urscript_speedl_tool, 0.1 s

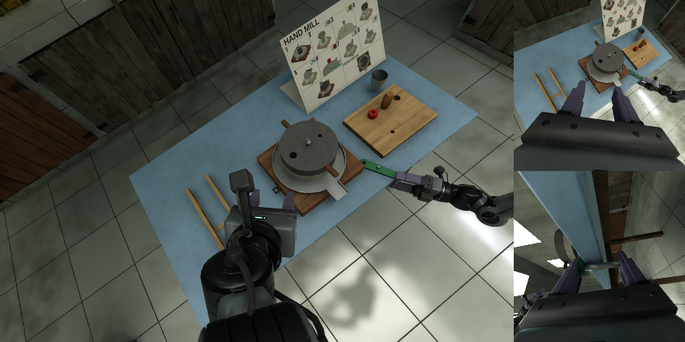R 336 889 331, -93 0 36, 0 100 0, 65. L -48 425 134, 9 73 67, 99 1 -13, 50. Base. Camera 867, -16 90 41, 98 18 0

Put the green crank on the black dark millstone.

speedl(in_tool([0.000, -0.039, -0.012, 0.00, 0.00, 0.00]), a=5) # right
rq_move(106) # right
speedl(in_tool([0.000, 0.000, 0.000, 0.00, 0.00, 0.00]), a=5) # left
rq_move(121) # left
set_base([0.000, 0.000, 0.00])
